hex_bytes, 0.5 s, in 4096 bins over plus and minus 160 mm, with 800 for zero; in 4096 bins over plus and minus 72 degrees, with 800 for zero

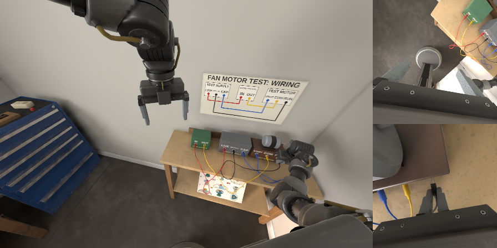R 605 712 452, 7 97 24, 96 -1 -26, 11. L -64 247 317, 0 100 0, 98 0 22, 110. Camera 771, 0 65 76, 100 0 0

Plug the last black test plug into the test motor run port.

8E480F834800800800FF27FB804800800800800000
